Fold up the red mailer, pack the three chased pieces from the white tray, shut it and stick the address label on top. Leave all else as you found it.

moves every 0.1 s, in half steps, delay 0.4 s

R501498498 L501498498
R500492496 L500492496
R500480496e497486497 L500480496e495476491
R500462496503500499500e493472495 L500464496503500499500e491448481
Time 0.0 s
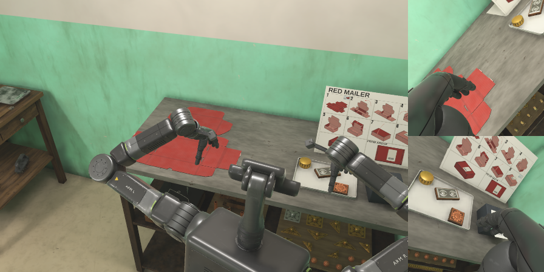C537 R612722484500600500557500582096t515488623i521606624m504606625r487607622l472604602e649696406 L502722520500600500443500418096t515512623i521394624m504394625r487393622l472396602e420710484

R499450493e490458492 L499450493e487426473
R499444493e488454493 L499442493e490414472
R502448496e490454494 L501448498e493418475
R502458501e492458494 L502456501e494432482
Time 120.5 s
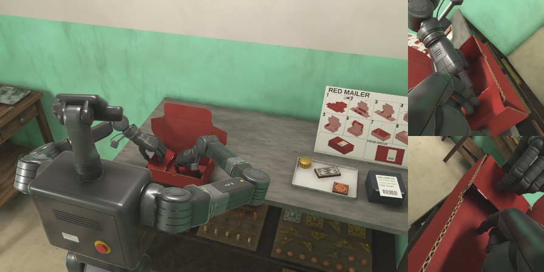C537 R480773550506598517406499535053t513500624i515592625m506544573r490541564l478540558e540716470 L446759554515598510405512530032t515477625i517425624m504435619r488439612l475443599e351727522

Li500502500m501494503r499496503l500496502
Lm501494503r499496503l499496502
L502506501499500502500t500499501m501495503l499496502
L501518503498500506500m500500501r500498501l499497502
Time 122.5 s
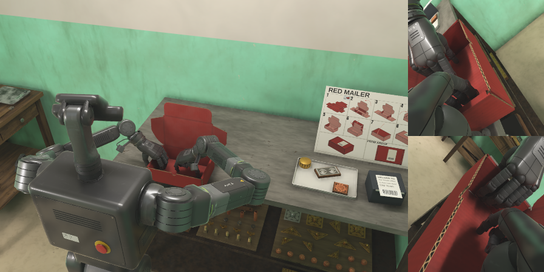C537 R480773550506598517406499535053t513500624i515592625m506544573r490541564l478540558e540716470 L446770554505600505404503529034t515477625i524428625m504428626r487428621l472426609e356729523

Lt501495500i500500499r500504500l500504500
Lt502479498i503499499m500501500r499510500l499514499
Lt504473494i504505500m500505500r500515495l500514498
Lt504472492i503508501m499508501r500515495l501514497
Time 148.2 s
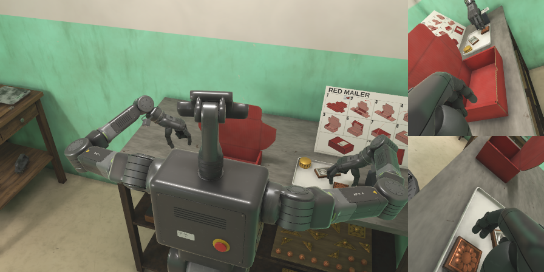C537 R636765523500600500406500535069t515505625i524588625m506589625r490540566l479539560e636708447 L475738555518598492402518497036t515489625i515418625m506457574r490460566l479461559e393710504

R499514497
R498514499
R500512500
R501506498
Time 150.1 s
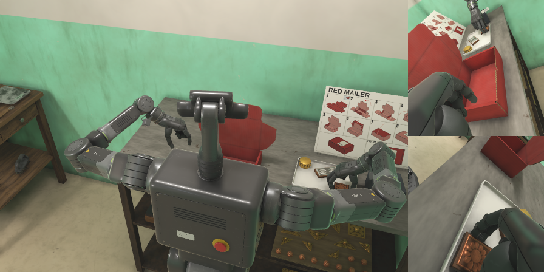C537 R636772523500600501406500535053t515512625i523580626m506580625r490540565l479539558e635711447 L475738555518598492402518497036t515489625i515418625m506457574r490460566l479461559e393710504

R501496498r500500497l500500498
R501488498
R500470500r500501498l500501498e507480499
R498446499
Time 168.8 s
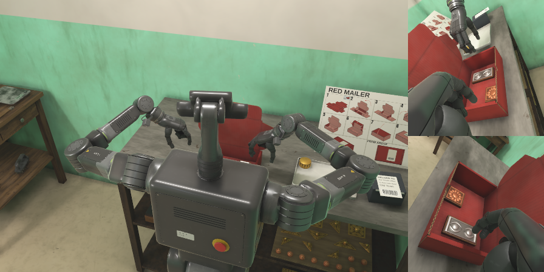C537 R560748544500600500416500555068t515505625i523588625m506588625r490540566l479539560e625705469 L475738555518598492402518497036t515489625i515418625m506457574r490460566l479461559e393710504

R595524552500532500500
R594526550500530500500
R596526550501530498500
R573520539501524498500
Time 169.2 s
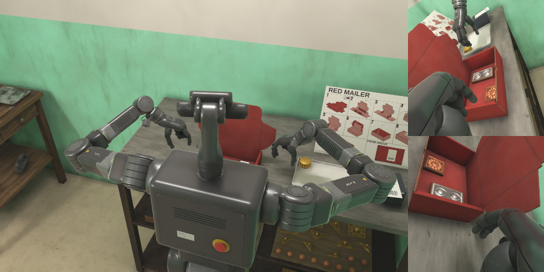C537 R583752547500600500432500574068t515505625i523588625m506588625r490540566l479539560e631704459 L475738555518598492402518497036t515489625i515418625m506457574r490460566l479461559e393710504

R534508518
hold
hold
hold
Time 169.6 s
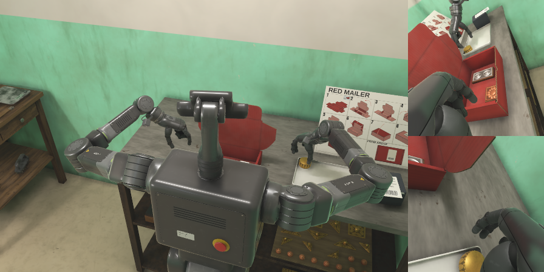C537 R604758558499600500451500587068t515505625i523588625m506588625r490540566l479539560e629706462 L475738555518598492402518497036t515489625i515418625m506457574r490460566l479461559e393710504

hold
R498518499
R496534498
R496530498
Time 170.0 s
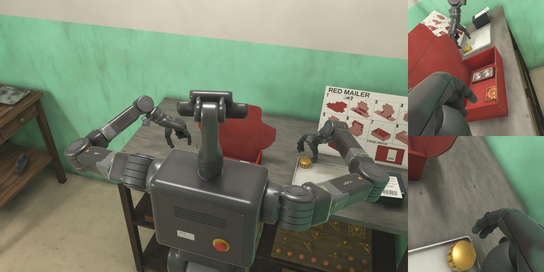C537 R608760561500600500456500590068t515505625i523588625m506588625r490540566l479539560e628707463 L475738555518598492402518497036t515489625i515418625m506457574r490460566l479461559e393710504

R498518499
R501510498
R502510496
R504506491
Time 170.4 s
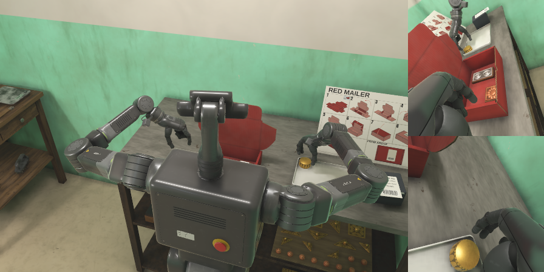C537 R608764561500600500456500590068t515505625i523588625m506588625r490540566l479539560e627708463 L475738555518598492402518497036t515489625i515418625m506457574r490460566l479461559e393710504

R507500483
R510496480e514490482
R509498478
R508498480
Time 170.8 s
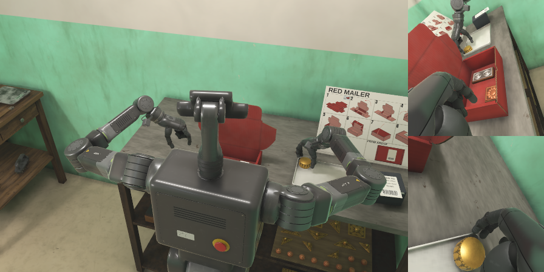C537 R608767561500600500456500590068t515505625i523588625m506588625r490540566l479539560e627710464 L475738555518598492402518497036t515489625i515418625m506457574r490460566l479461559e393710504

R510500480
R510498480
R508498482
R504498491
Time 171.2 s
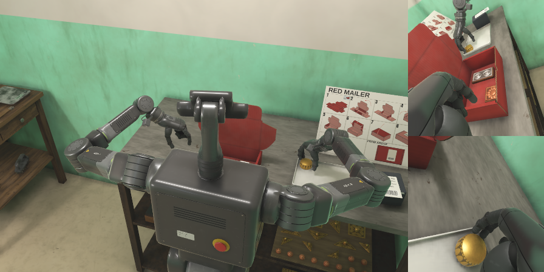C537 R609767557500600500456500590068t515505625i523588625m506589625r490540566l479539560e629709460 L475738555518598492402518497036t515489625i515418625m506457574r490460566l479461559e393710504

R499498502
R498498506
hold
hold
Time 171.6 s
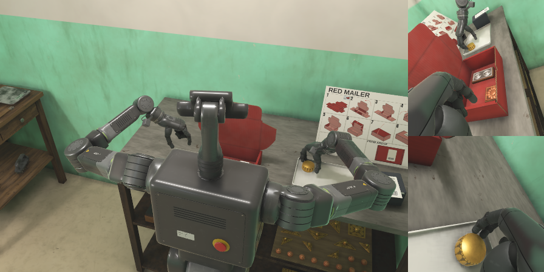C537 R611767554500600500456500590068t515505625i523588625m506589625r490540566l479539560e631709456 L475738555518598492402518497036t515489625i515418625m506457574r490460566l479461559e393710504

hold
R499502497t500504500i500496500m500496500
R498508499t500506500m500497500l500500499
R497510501t500501500i500498500m500498500
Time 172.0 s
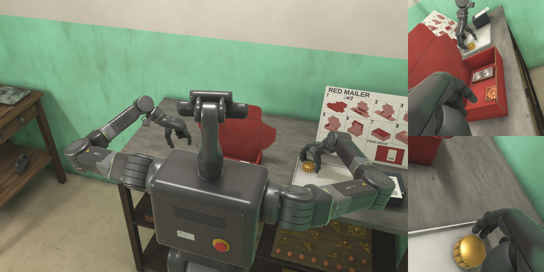C537 R611768554500600500456500590068t515505625i523588625m506588625r490540566l479539560e631709457 L475738555518598492402518497036t515489625i515418625m506457574r490460566l479461559e393710504

R497510501t500503500i500498500m500498500
R497510501t500511499i500494500m500493499r500500498l500500498
R497508501t501519499i500490500m500490499r500500497l501500497
R498504499t500498500i500501500m500501500r500500501l500500501
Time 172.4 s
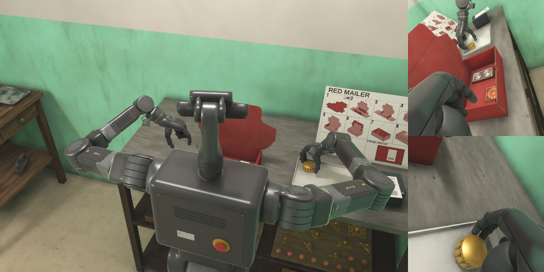C537 R611769554500600500456500590061t515509625i523585625m506586625r490540566l479539559e630710457 L475738555518598492402518497036t515489625i515418625m506457574r490460566l479461559e393710504

Rr500500502l500500502
Rt499490500i500506500m500506501l500500502
Rt500495500m500502500
Rt500504500i500497500m500497500
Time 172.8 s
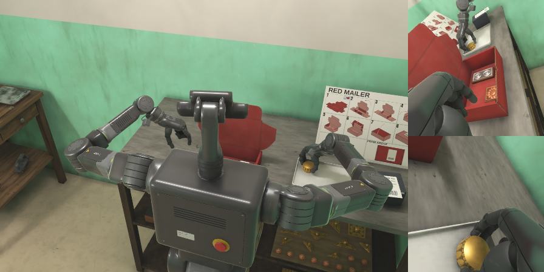C537 R610771555500600500456500590046t516518624i524579625m506580625r490540564l479539557e630711458 L475738555518598492402518497036t515489625i515418625m506457574r490460566l479461559e393710504

Rt500511500i500490500m500490500
Rt500513500i500488500m500488500
Rt500503500i500496500m500495500
Rt500503499i500501499m500501499r500500499
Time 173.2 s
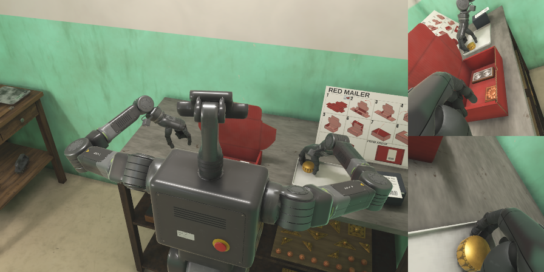C537 R610771555500600500456500590061t515509624i524585625m506585625r490540566l479539559e629711458 L475738555518598492402518497036t515489625i515418625m506457574r490460566l479461559e393710504

Rt501511498i499499499m500498498r500500497l500500498
Rt501517497i499495499m500495498l501500497
Rt501514498m500493499r500500497
Rt501515497i500490499m500490498r500500497l501501497
Rm500489498r500500497
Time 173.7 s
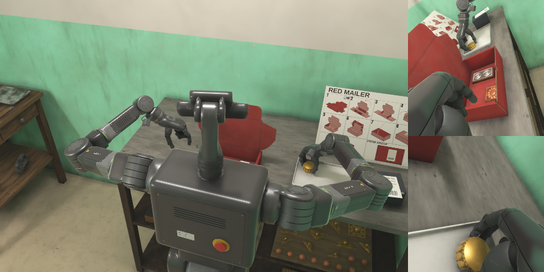C537 R610771555500600500456500590047t515516624i524577625m506579625r490540566l479539559e629711458 L475738555518598492402518497036t515489625i515418625m506457574r490460566l479461559e393710504

Rt500516497r500500497l500500498
Ri499492499r500500497l500500498
hold
Rt501517497m500491498r500501497l500501498
hold
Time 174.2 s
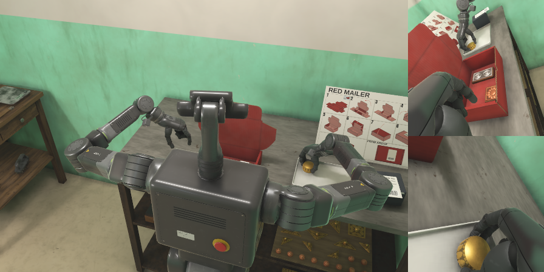C537 R610771555500600500456500590044t515518624i524576625m506578625r490540561l479540555e629711458 L475738555518598492402518497036t515489625i515418625m506457574r490460566l479461559e393710504

hold
R498496499r499501499l500501499
hold
hold
Rt502517497r500501499
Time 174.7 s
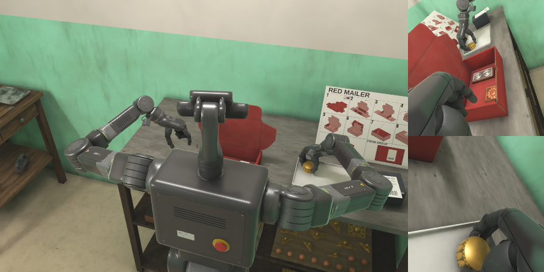C537 R610771555500600500456500590044t515518624i524576625m506578625r491541558l479540553e629711458 L475738555518598492402518497036t515489625i515418625m506457574r490460566l479461559e393710504

hold
R501494498t502524495i499489498m500488497r500501499
R501486498t502525494i498488498m500487497
R501468498t502526494i498487498m499486497
R499446497
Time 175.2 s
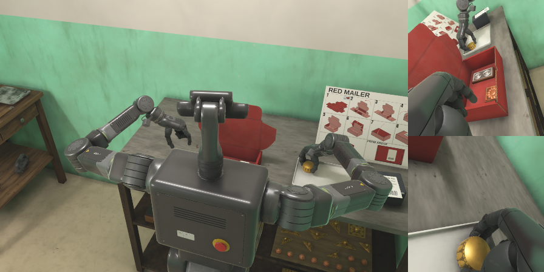C537 R610771555500600500456500590044t515518624i524576625m506578625r490542556l478541551e629711458 L475738555518598492402518497036t515489625i515418625m506457574r490460566l479461559e393710504

R501446498
R502472496
R501492498
hold
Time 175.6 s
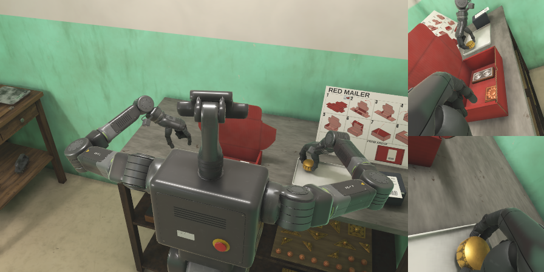C537 R610768555500600500456500590043t515518624i524576625m506577625r490543556l478541551e630710458 L475738555518598492402518497036t515489625i515418625m506457574r490460566l479461559e393710504

hold
R479462489501496498500
R455432479501490498500
R428440470503484499500e510474491
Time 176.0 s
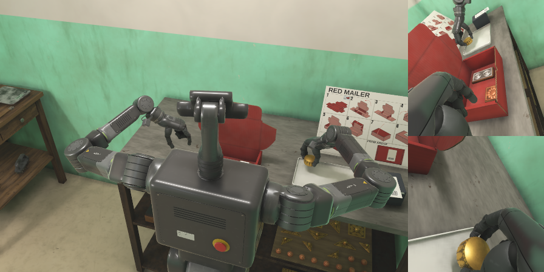C537 R610762555500600500456500590043t515518624i523575625m505577625r490543556l478541551e631707458 L475738555518598492402518497036t515489625i515418625m506457574r490460566l479461559e393710504

R410470461501478498500e506486496
R400484459500476500500e502494501
R399488461500476500500
R399488463500476500500
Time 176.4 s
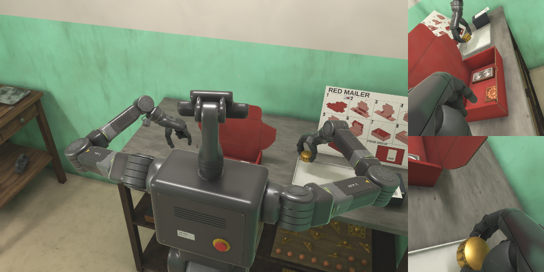C537 R605754554500600500453500588043t515518624i523575625m505577625r490543556l478541551e632704457 L475738555518598492402518497036t515489625i515418625m506457574r490460566l479461559e393710504

R398490469500474500500
R397490492502474501500
R398492516503476499500
R398496533501476498500e443500576
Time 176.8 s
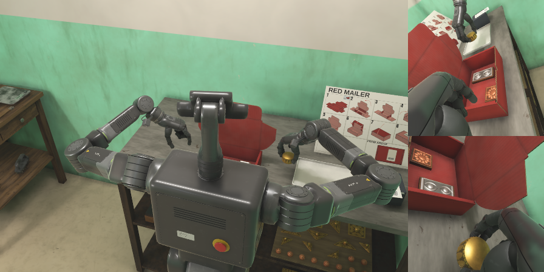C537 R582750545502600502437500577043t515518624i523575625m505577625r490543556l478541551e633702457 L475738555518598492402518497036t515489625i515418625m506457574r490460566l479461559e393710504

R402498544500476500500e433498578
R402496548502476501500
R406496545503476499500
R406494545503476499500t501527493i499488498m501487496
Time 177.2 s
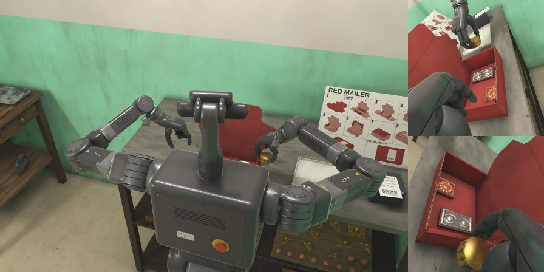C537 R559748545502600503423500564043t515518624i523575625m505577625r490543556l478541551e627704466 L475738555518598492402518497036t515489625i515418625m506457574r490460566l479461559e393710504

R408500544503476499500
R419526538504480502500
R438556529502486501500e426524528
R471584514502492501500e452536511
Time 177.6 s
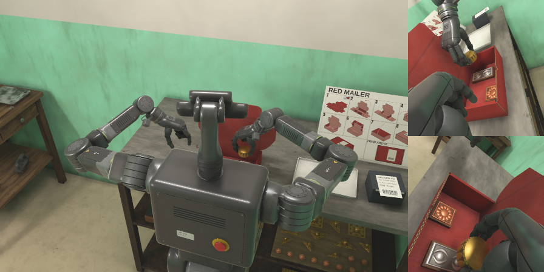C537 R538748556502600503413500549043t515518624i523575625m505577625r490543556l478541551e610704483 L475738555518598492402518497036t515489625i515418625m506457574r490460566l479461559e393710504

R492594503
R503568497
R503530497
R502514496
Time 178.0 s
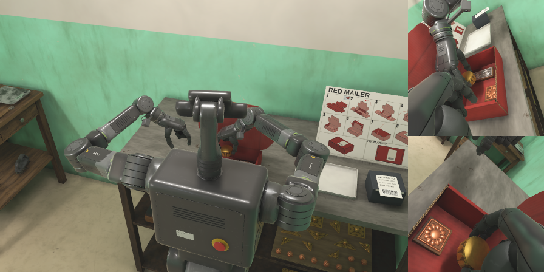C537 R521757565502600504407500536043t515518624i524576625m507577625r490543556l478541551e592707493 L474738555518598492402518497036t515489625i515418625m506457574r490460566l479461559e393710504

R502512496
R501506498
hold
hold
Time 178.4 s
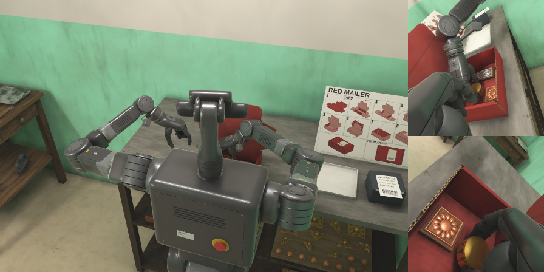C537 R522769565501600505407500536043t515518624i524576625m507577625r490543556l478541551e588714493 L475738555518598492402518497036t515489625i515418625m506457574r490460566l479461559e393710504

hold
hold
R501498498501500498500t503526494m499486496
R503500497
hold
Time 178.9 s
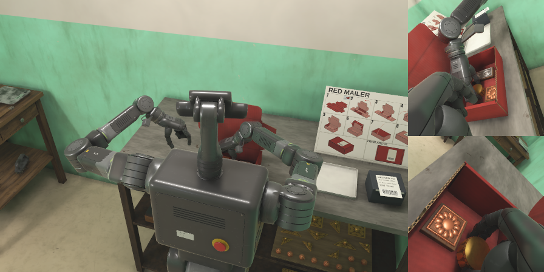C537 R521771565501600505407500536043t514518624i524576625m507577625r490543556l478541551e587715492 L475738555518598492402518497036t515489625i515418625m506457574r490460566l479461559e393710504

hold
hold
Rt501513498i499494499m500493498
R501502498t499500500i500499500m500499500
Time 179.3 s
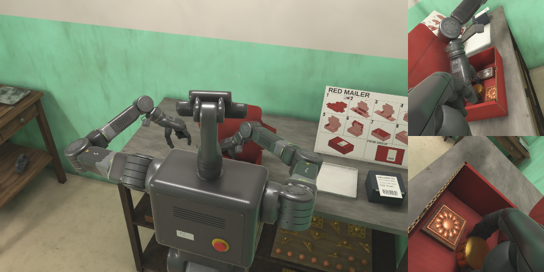C537 R522771565502600505407500536043t515518624i524576625m506577625r490543556l478541551e587715492 L475738555518598492402518497036t515489625i515418625m506457574r490460566l479461559e393710504

Rt500499500i500501500m500501500
R502494496t500499500i500502500m500502500
R503456497t500499500i500503500m500502500
R502412494t500498500i500503500m500503500
R502392484t500491500i500508500m500508500r500500503l500499502e528446505
R510398470499502502500t500492500i500506500m500506500r500499504l500498505e539448499
R533412457495508507500t500495500m500503500r500498507e560464481
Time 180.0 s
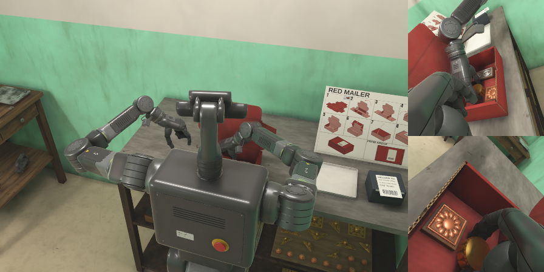C537 R522772564502600505407500536047t515516624i524577625m506579625r490543556l478541551e587715492 L475738555518598492402518497036t515489625i515418625m506457574r490460566l479461559e393710504

R556430447490514513500e575482464
R577450445488518519500r500500504l501500502e587496447
R589466446486520523500r500500502e587506436
R594472446486522523500r500500502l500500502
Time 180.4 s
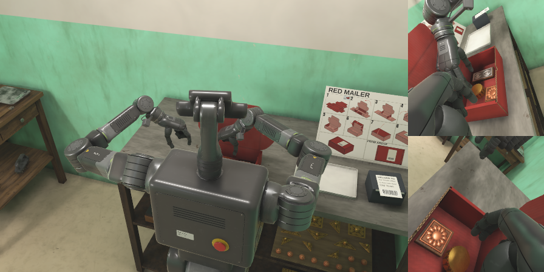C537 R523752562502600505407500536060t515509625i524584625m506585626r490542558l478540553e594705493 L475738555518598492402518497036t515489625i515418625m506457574r490460566l479461559e393710504

R594472446485524522500l500500502
R592474445485524522500r500500502
R586476449486522523500
R555486466492514514500l501500501
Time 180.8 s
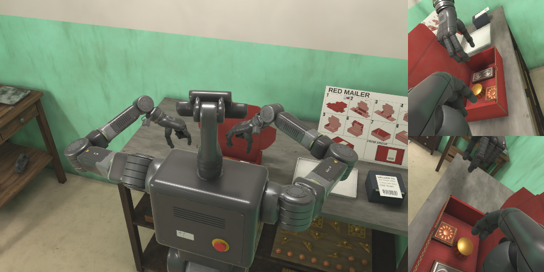C537 R537740550490599499413492548062t515508625i524585625m506585626r490541564l479539557e613704481 L475738555518598492402518497036t515489625i515418625m506457574r490460566l479461559e393710504

R521494487496504505500
hold
hold
R500500500
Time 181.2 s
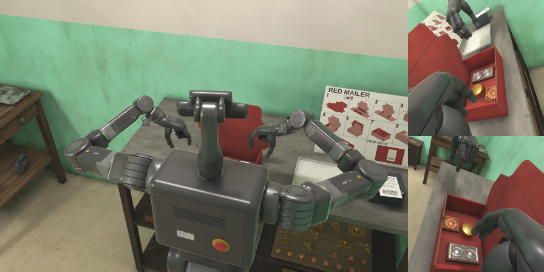C537 R556734538473596493425484564062t515508625i524585625m506585626r490541566l478539559e628706463 L475738555518598492402518497036t515489625i515418625m506457574r490460566l479461559e393710504

hold
R503498497 L504496495
R506498496 L506496496 B500502500
R510498496 L510498496 B500505500
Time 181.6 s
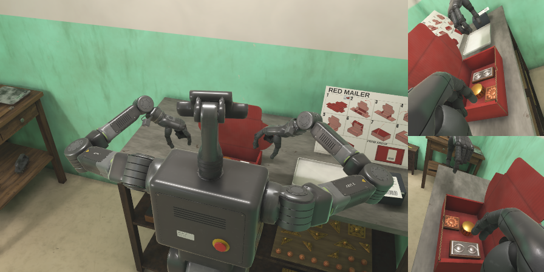C537 R558734537470595491426483565062t515508625i524585625m506585626r490541566l479539560e629706461 L475738555518598492402518497036t515489625i515418625m506457574r490460566l479461559e393710504

R513498495 L513500495 B499507500
R516498493 L515498495 B499509500
R519498491e510492487 L520496493 B499511500
R525498491 L525498491 B499512500
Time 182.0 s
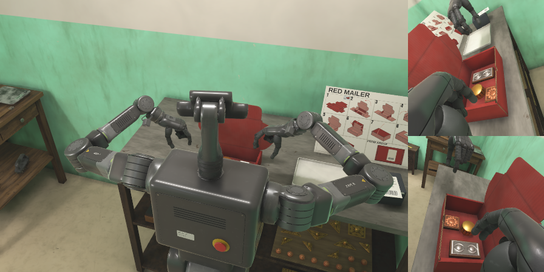C537 R558734537470595491426483565062t515508625i524585625m506585626r490541566l479539560e629706461 L475738555518598492402518497036t515489625i515418625m506457574r490460566l479461559e393710505

R527498492 L525498491 B499513501
R530498491 L528498490 B500515501
R530498491 L530498491 B499515500
R529498492 L532498491 B499515500
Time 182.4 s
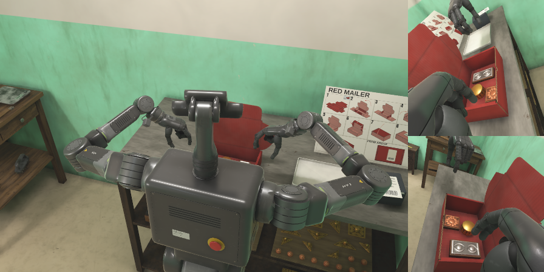C537 R558734537470595491426483565062t515508625i524585625m506585626r490541566l479539560e627705459 L475738555518598492402517497036t515489625i515418625m506457574r490460566l479461559e391712507

R529498488 L531496489 B499515500
R531498489 L530496491 B499515501
R527498492 L527498492 B499514501
R525498491 L525498491 B499513500
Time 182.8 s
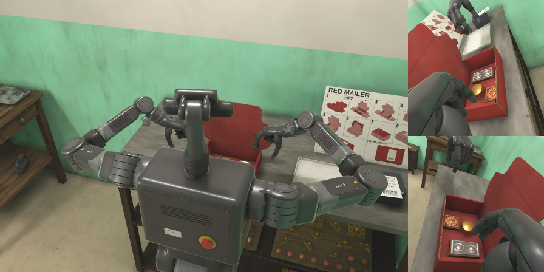C537 R559734537471595491426483565062t515508625i524585625m506585626r490541566l479539560e623705458 L475738555518598492402517497036t515489625i515418625m506457574r490460566l479461559e388713511

R523498492 L523498492 B499512500
R520498493 L518498492 B499510500
R516498493 L516498493 B500508500
R511498494 L513498495 B500506500
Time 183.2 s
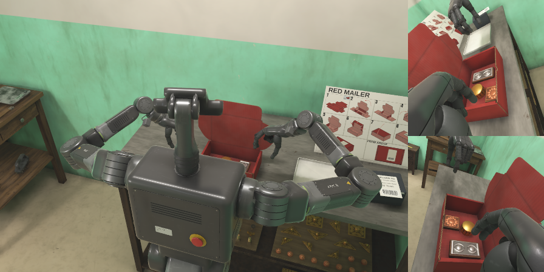C537 R558734537471595491426483565062t515508625i524585625m506585626r490541566l479539560e618705456 L475738555518598492402517497036t515489625i515418625m506457574r490460566l479461559e385715515

R508498497 L508498497
hold
hold
R502498496
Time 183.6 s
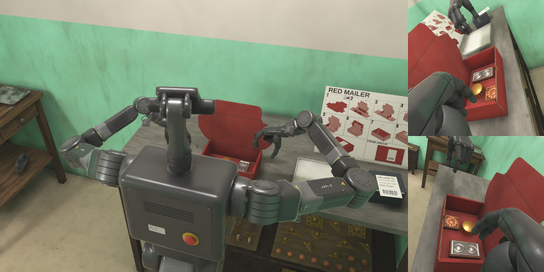C537 R558734537471595491426483565062t515508625i524585625m506585626r490541566l479539560e615705455 L475738555518598492402518497036t515489625i515418625m506457574r490460566l479461559e383716517

hold
L499498497
hold
hold
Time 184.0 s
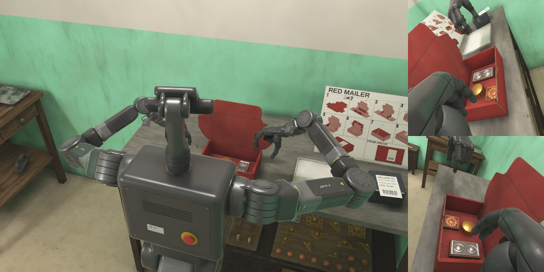C537 R558734537471595491426483565062t515508625i524585625m506585626r490541566l479539560e614705455 L475738555518598492402518497036t515489625i515418625m506457574r490460566l479461559e382717518

hold
Rt500499500i500502500m500498499
Rt500494501i498508501m499484493
Rt500487500i494515500m499465475
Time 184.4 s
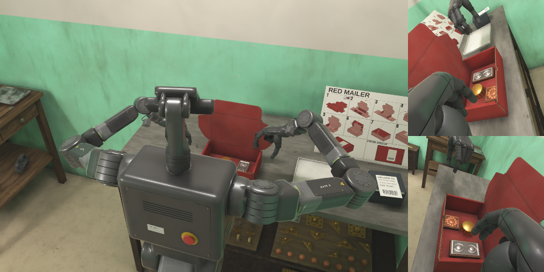C537 R558734537471595491426483565062t515508625i524585625m506585626r490541566l479539560e614705455 L475738555518598492402518497036t515489625i515418625m506457574r490460566l479461559e382717518

Rt500483499i494514500m500463458
Rt500486498i494512498m502478461
Rm501492477
Rm500497492
Rm500499495
Rt500501500i499499500 Li500501500
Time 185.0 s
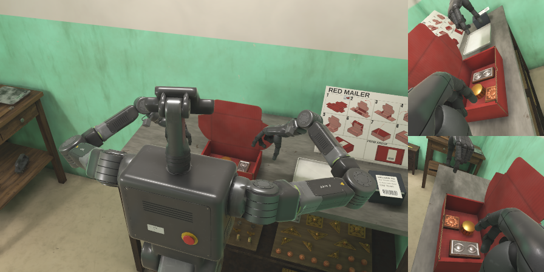C537 R558734537471595491426483565064t515496625i519599626m505552601r490541566l479539560e614705455 L475738555518598492402518497036t515489625i515418625m506457574r490460566l479461559e382717518

R507492503515496500500t500506501i499494501 L502490512510506491500t500499500i500502500
R519482512537488500500t500511501i499489501m500500499 L504480528526514478500t500494499i501507499m500500499r500500499l500500499
R525478517549484501500t500515501i500491500 L506474537533518472500t500498500i500502500m500500501r500500501l500500501
R527480518552484500500t500513500 L505472541536518471500t500495500i500505500m499500500r500500499l501500500
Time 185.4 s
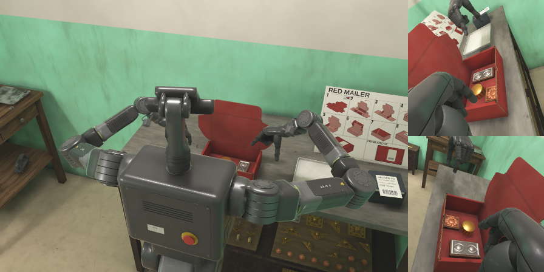C537 R558734537471595491426483565070t515488623i516604624m506543577r490541566l479539560e614705455 L475738555518598492402518497036t515489625i515418625m506457574r490460566l479461559e382717518

R527480518552484500500t500512500i500493499 L507474542536520470500t500501500i500498500m500500501r500500501l500500501
R527480518551484502500t500511500i500490500 L507476542534520469500
R527482520551482502500t500506500i500490500 L504476543534518471500i500497500
R528482520552482500500t500504500i500496500e494526493 L504476543536518471500
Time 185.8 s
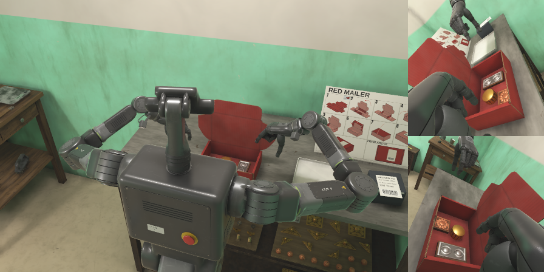C537 R562731540471595511422470554054t515499624i515592626m506544574r490541566l479539560e615707451 L476735561530595504405530509030t515485624i515423625m506456574r490460566l479461559e382719517

R527482520552484500500t500499500e492526499 L507476542536520470500
R526484521552484500500t501508499i501493499m500500499r500500499l500500499e485532505 L508478542536520470500
R519490527552484500500t500501500i500498500m501500500r500499500l500499500e478536521 L518482546536518471500
R512494539552484500500i500500499m500499500 L531488550536518471500
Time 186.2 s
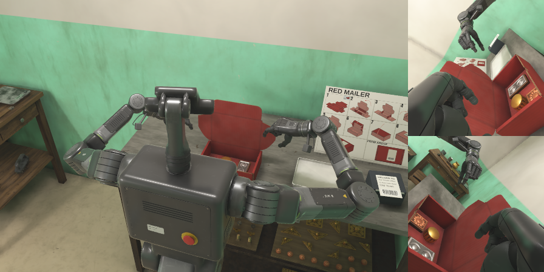C537 R568727546467584542416453529035t515512624i515582626m506544574r490541566l479539560e615713447 L478729571553582522417545532032t515486624i515421625m506457574r490460566l478461560e386724517

R499504554552482500500i500503500m500500501l500500501 L549496550536520471500
R487510564550484499500 L563502552535518473500
R484510550537488500500 L550506536525512482500
R490502520 L523502514
